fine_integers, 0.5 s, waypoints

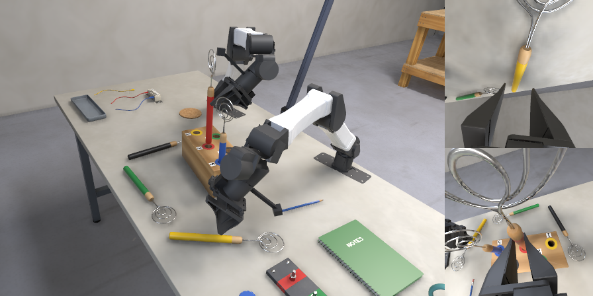R 449 21 264, 73 -21 -65, -27 -96 1, 19. L 626 270 59, 47 -35 -81, 72 69 11, 50. Camera 1074 694 676, -60 -60 -53, -73 69 5
44948,2111,26350,27246,-3638,12505,1852,62594,27000,5924,10297,23087,-1828,5000

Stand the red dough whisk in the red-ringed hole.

44979,2178,24677,27287,-3664,12615,852,62585,26980,5940,10300,23073,-1825,5000
